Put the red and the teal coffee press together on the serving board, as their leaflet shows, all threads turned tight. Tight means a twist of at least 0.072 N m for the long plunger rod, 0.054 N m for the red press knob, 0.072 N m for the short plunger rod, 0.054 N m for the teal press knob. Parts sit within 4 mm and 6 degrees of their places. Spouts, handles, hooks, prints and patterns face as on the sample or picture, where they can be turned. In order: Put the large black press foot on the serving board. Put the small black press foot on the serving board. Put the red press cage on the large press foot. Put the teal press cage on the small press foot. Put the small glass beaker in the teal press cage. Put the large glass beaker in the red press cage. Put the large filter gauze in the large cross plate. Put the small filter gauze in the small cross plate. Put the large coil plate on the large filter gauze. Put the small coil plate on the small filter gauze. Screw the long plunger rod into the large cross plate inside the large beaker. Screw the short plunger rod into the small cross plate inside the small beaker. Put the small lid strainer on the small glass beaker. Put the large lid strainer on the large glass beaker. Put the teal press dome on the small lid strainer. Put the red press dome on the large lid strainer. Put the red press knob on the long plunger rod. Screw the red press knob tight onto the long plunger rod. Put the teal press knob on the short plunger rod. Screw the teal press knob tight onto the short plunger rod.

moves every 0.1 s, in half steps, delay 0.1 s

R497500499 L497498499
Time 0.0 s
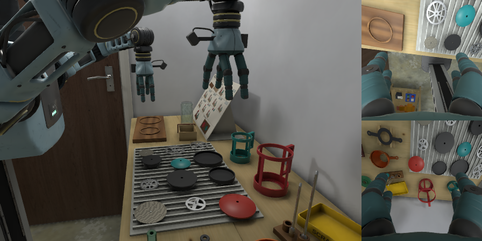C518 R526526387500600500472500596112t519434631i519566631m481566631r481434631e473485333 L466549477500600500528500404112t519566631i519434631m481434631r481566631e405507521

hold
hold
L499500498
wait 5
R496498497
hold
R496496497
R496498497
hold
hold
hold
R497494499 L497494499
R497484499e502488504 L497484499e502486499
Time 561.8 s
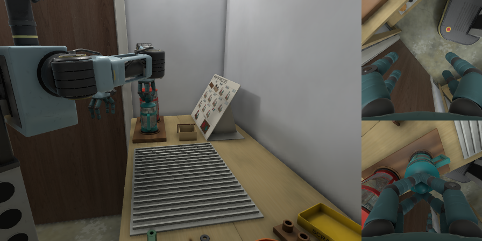C518 R461563522501600500466501406000t519495630i519504630m481506631r481497629e476516447 L406581521500600500456500410080t519548631i519452631m481452631r481548631e331524534

R501506497500534500500
R501506497500568500500
R501506497500592500500
R503506496498594501500
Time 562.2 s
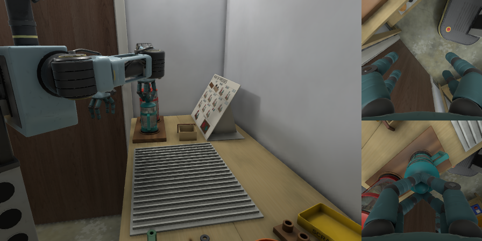C518 R461563522501600500446501416000t519495630i519504630m481506631r481497629e476516447 L406581521500600500456500410080t519548631i519452631m481452631r481548631e331524534

R503506496498568501500
Rr500531476
R500506496500514500500
hold
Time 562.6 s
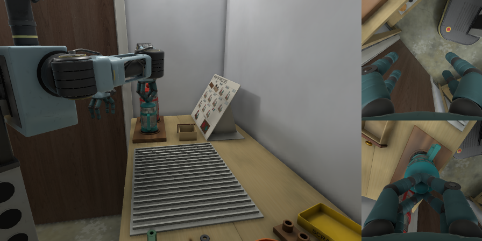C518 R461563522500600500420500440000t519495630i519504630m481506631r481497629e476516447 L406581521500600500456500410080t519548631i519452631m481452631r481548631e331524534

hold
hold
hold
R503506496500534500500
R503506496500568500500
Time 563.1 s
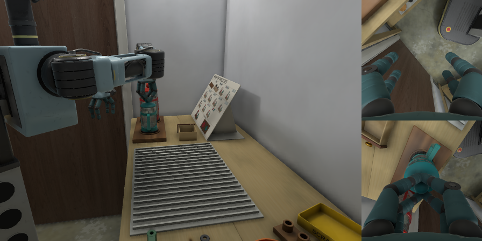C518 R461563522501600500419501442000t519495630i519504630m481506631r481497629e476516447 L406581521500600500456500410080t519548631i519452631m481452631r481548631e331524534

R503506496500592500500
R500506496500594500500
R500506496498568501500
hold
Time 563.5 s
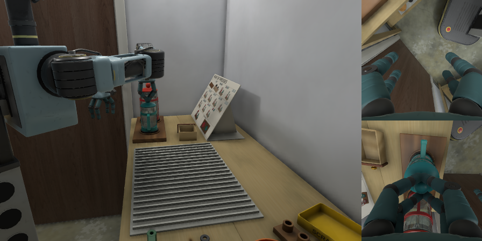C518 R461563522501600500401501487000t519495630i519504630m481506631r481497629e476516447 L406581521500600500456500410080t519548631i519452631m481452631r481548631e331524534

hold
R500506496500504500500
hold
hold
hold
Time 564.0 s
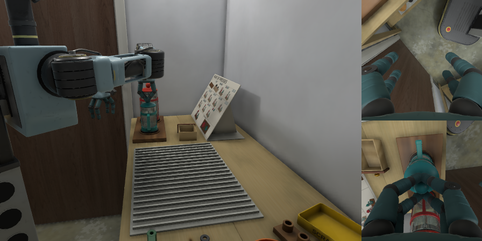C518 R461563522500600500400500496000t519495630i519504630m481506631r481497629e476516447 L406581521500600500456500410080t519548631i519452631m481452631r481548631e331524534

R503504496500522500500
R503506496500544500500
R503506496500560500500
R500506496500562500500
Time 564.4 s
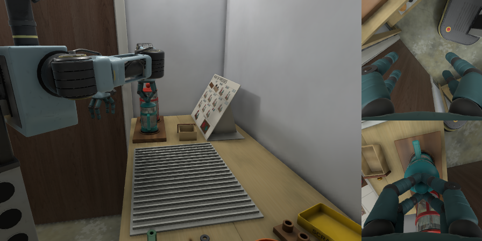C518 R461563522500600500401501511000t519495630i519504630m481506631r481497629e476516447 L406581521500600500456500410080t519548631i519452631m481452631r481548631e331524534

R500506496500544500500
hold
hold
R501504497498504501500
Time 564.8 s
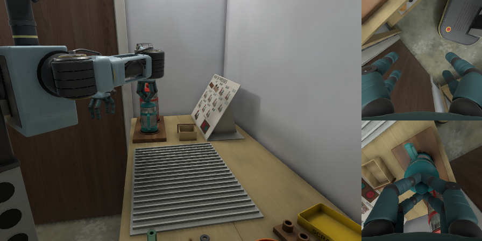C518 R461563522501600500406501533000t519495630i519504630m481506631r481497629e476516447 L406581521500600500456500410080t519548631i519452631m481452631r481548631e331524534

hold
hold
R500506496
R500506496500496500500t500521487i500469477m500468476r500527480
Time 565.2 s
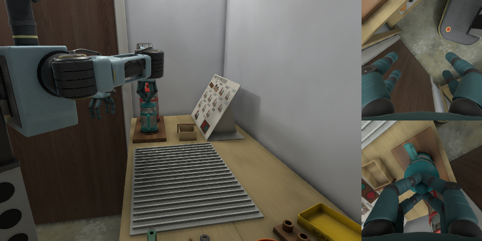C518 R461563522500600499406500534000t519495630i519504630m481506631r481497629e475516447 L406581521500600500456500410080t519548631i519452631m481452631r481548631e331524534

R502506495500486500500t500505495i500488491m500487490r500509493
R502504495500484500500t500485500i500513499m500511499r500485501
R500504496500488500500t500480501i500523501m500521501r500477503
Rt500482502i500524502r500476503
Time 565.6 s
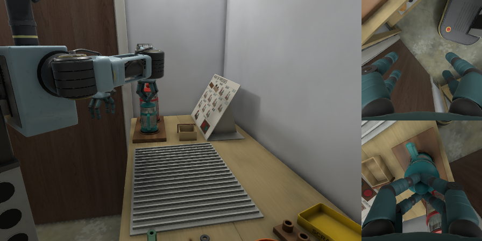C518 R462563522500600499404500528004t519487630i519507628m481509629r481491628e476516447 L406581521500600500456500410080t519548631i519452631m481452631r481548631e331524534

Ri500519502m500516502
Ri500507500m500506500r500494500
Ri500501500
hold
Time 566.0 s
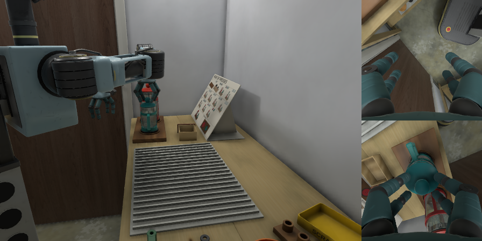C518 R461564522500600499404500526038t519474631i519528631m481527631r481472631e476516447 L406581521500600500456500410080t519548631i519452631m481452631r481548631e331524534

hold
R500478496
R500458496
R500438496
R501430497
R501434497
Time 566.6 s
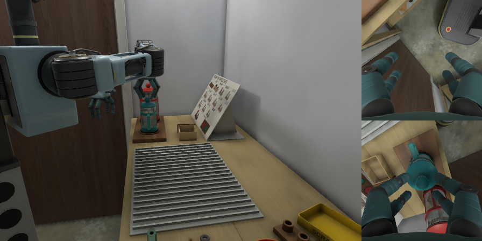C518 R461558522500600499404500526038t519473631i519527631m481527631r481472631e475513447 L406581521500600500456500410080t519548631i519452631m481452631r481548631e331524534

R501444497
R500464496
hold
hold
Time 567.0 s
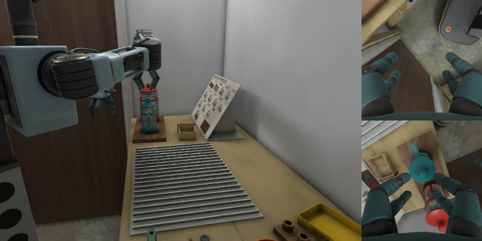C518 R462548522500600499404500526038t519473631i519527631m481527631r481472631e473509448 L406581521500600500456500410080t519548631i519452631m481452631r481548631e331524534

hold
hold
R493486470t500487500i500512500m500512500r500489500
R487472441i500513500m500513500r500488500
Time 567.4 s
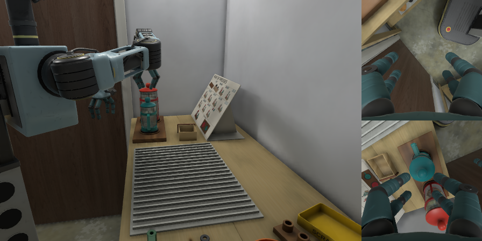C518 R461547522500600499404500526039t519473631i519528631m481528631r481472631e473508448 L406581521500600500456500410080t519548631i519452631m481452631r481548631e331524534

R481460415e564474445
R478456400t500496500i500505500e563460435
R478460405e550450437
R482466419e535458447
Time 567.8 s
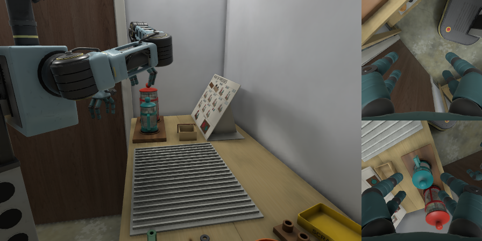C518 R458541508501600501404501526063t519461631i519539631m481539631r481461631e483505439 L406581521500600500456500410080t519548631i519452631m481452631r481548631e331524534

R488478448
hold
hold
hold
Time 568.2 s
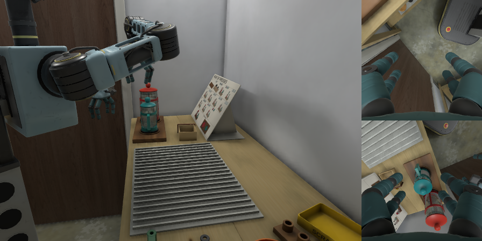C518 R456537500501600500404501526063t519460631i519540631m481540631r481461631e488499432 L406581521500600500456500410080t519548631i519452631m481452631r481548631e331524534

hold
hold
hold
hold
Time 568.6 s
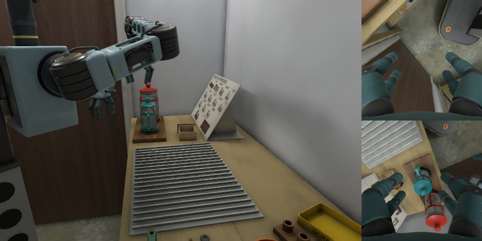C518 R456537500500600499404500526063t519460631i519540631m481540631r481461631e488499432 L406581521500600500456500410080t519548631i519452631m481452631r481548631e331524534

hold
hold
hold
hold
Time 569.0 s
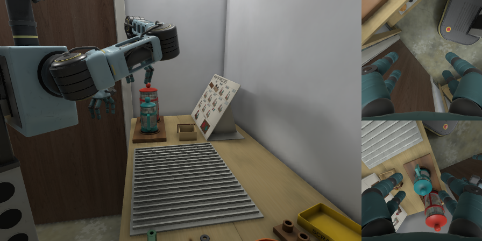C518 R456537500500600499404500526063t519460631i519540631m481540631r481461631e488499432 L406581521500600500456500410080t519548631i519452631m481452631r481548631e331524534

done
